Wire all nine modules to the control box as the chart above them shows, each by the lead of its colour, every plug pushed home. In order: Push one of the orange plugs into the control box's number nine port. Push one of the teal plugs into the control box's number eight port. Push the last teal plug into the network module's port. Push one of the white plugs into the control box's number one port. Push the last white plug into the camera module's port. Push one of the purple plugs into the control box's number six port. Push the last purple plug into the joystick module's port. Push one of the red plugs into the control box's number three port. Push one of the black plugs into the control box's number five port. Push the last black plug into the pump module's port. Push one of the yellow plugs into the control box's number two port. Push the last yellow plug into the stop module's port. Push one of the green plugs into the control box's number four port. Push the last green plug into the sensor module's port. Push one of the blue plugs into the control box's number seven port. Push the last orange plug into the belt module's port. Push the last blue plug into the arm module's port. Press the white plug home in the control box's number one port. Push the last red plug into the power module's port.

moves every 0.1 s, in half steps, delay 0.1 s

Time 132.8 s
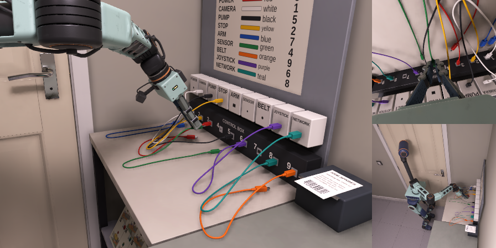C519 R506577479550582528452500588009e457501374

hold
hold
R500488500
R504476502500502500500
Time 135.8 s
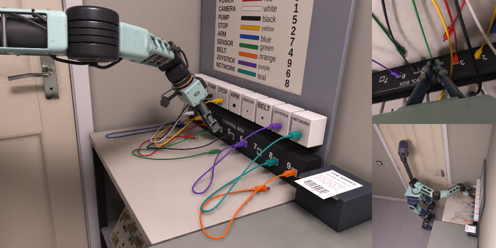C519 R522585497551582526455500589009e459510397

R521502508501500499500
R517500507
R515502505
R507502502
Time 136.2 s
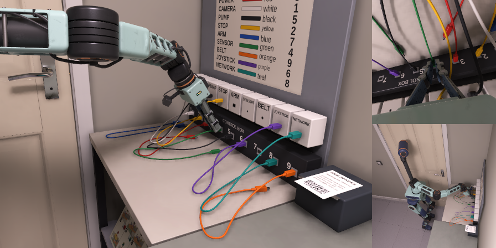C519 R523585497550583525455500589009e459510399

R499502499
hold
R499500499
hold
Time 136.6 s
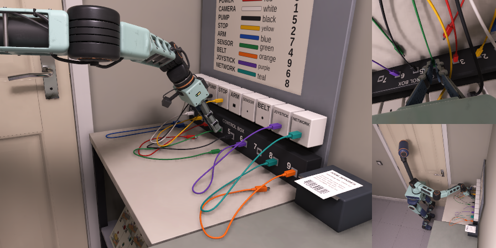C519 R523586497551582526455500589009e459509397

hold
R499500499500500500514
R499500499500500500508
hold
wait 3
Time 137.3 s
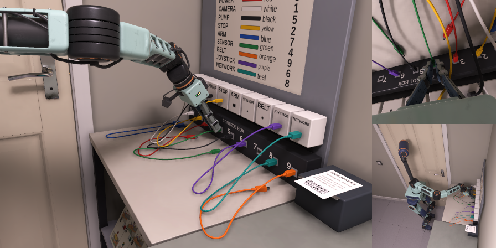C519 R523586497552582526454500589009e459509397

hold
hold
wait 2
R496492498
R492482491
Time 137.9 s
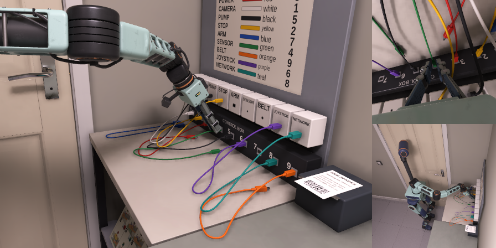C519 R523586497551582526455500589018e459509397

R494476478e502492475
R499476466
R500474455
R496464456
